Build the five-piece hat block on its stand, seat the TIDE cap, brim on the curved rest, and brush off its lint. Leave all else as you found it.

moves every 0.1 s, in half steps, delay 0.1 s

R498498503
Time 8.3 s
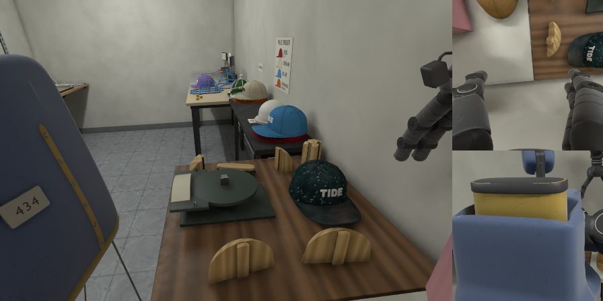C525 R582546318500600500507500600152t500408677i515590678m485590678e495444249

B499502500
B495508500
B490517500
R494494506 B486525500
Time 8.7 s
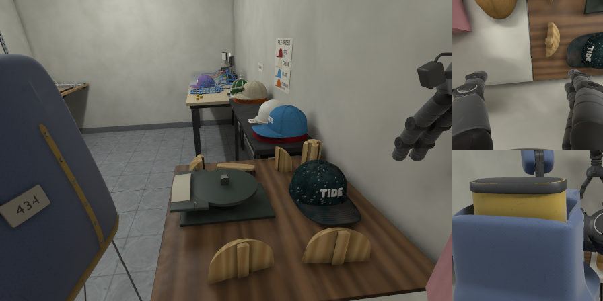C525 R581546321499600501507499600152t500408677i515590678m485590678e493444253

B482533500
B477540500
B473547499
B470552499
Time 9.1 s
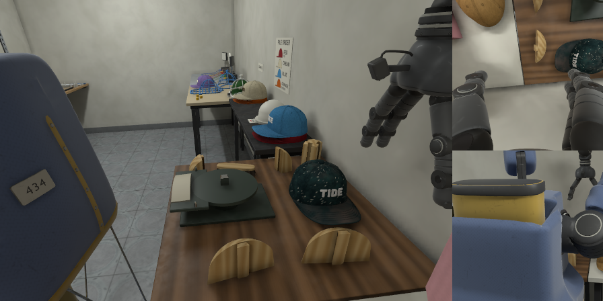C525 R572546338500600500507500600152t500408677i515590678m485590678e485444269

B468556500
B466559500
B465562500
R499498502 B464563500
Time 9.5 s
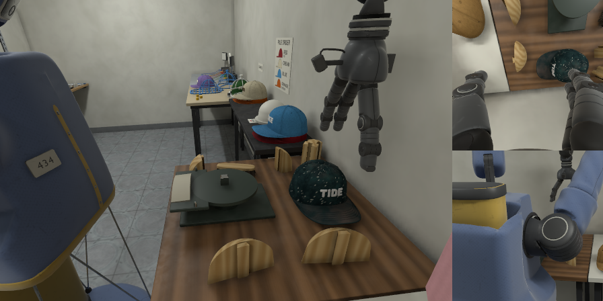C525 R560546364500600500507500600152t500408677i515590678m485590678e473444294

B465562500
B466560500
B467558500
B469554500
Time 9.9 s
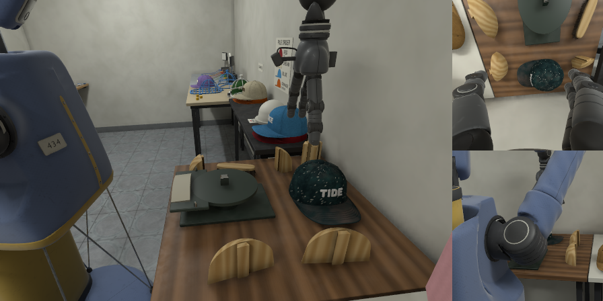C525 R547546390500600500507500600152t500408677i515590678m485590678e460444321

B473548499
B476541499
B480535500
B485527500
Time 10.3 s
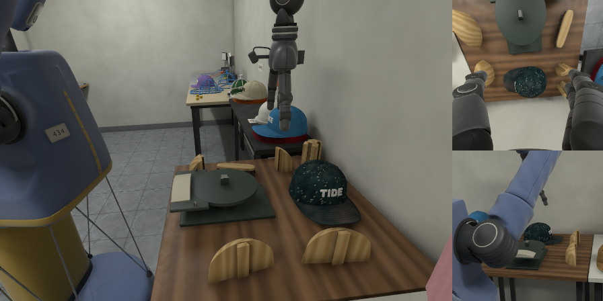C525 R538546408500600500507500600152t500408677i515590678m485590678e451444339

B489519500
B494510500
hold
hold
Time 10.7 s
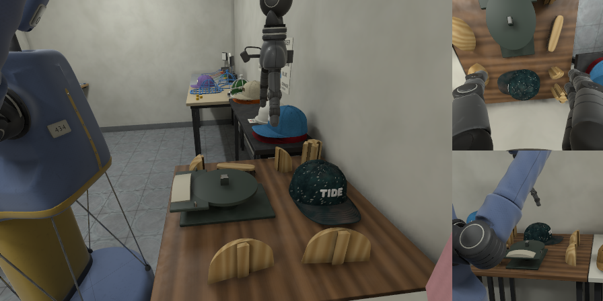C525 R535546414500600500507500600152t500408677i515590678m485590678e448444345

hold
hold
hold
R513506517500494500500t500508500i500492500m500492500
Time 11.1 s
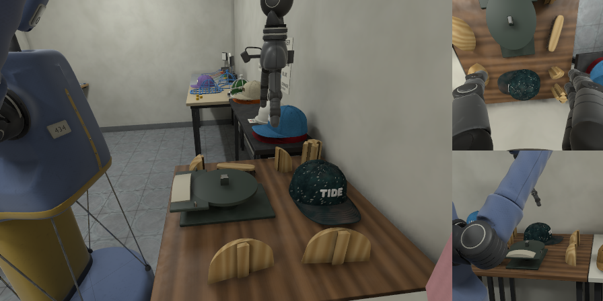C525 R535546414500600500507500600152t500408677i515590678m485590678e448444345

R532520532500486500500t500512500i500488500m500488500
R550536552500476500500t500511500i500489500m500489500
R565542566498466499500t500509499i500490499m500490499
R573548576498458499500t500507499i500489499m500489499e549536606
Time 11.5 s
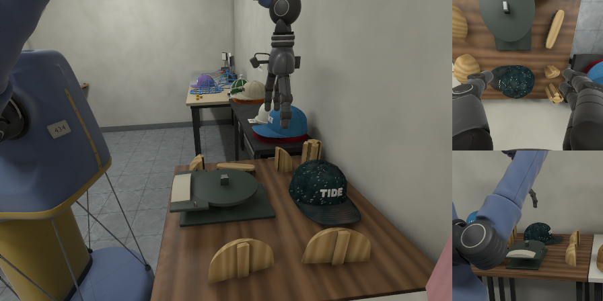C525 R545553423499600500491500600133t500421677i515577679m485577679e456449357

R577548581501452498500t500506500i500489500m500489500e547540614
R577550581501450498500t500506500i500488500m500488500e549556611
R578550579500448496500t500507500i500488500m500488500e554572609
R580554580500448496500t500508500i500488500m500488500e552582613
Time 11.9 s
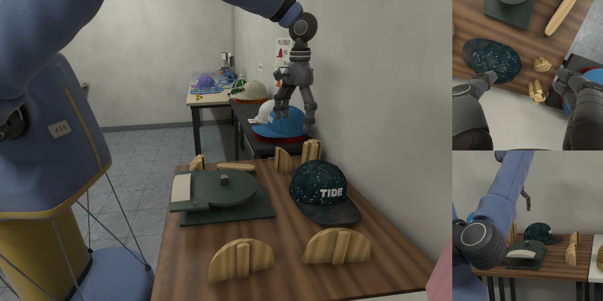C525 R562563439499600500456500590110t500429677i515562678m485562678e466459382

R580552580499450497500t500508500i500488500m500488500e548594624
R576550575499456497500t500509500i500488500m500488500e543604628
R569546571499462497500t500509500i500495500m500495500e532610626
R555536555499472497500t500509500i500495500m500495500
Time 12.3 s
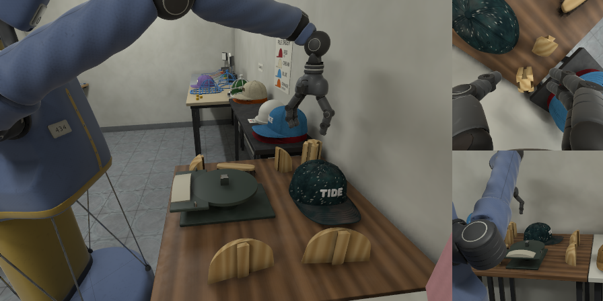C525 R578574454499600500430499571087t500440677i515549678m485549678e474479408

R537522539499482497500t500510500i500497500m500497500
R518508521t500509500
R504500505502498497500t500502500i500496500m500496500
Rt500510499i500489499m500489499
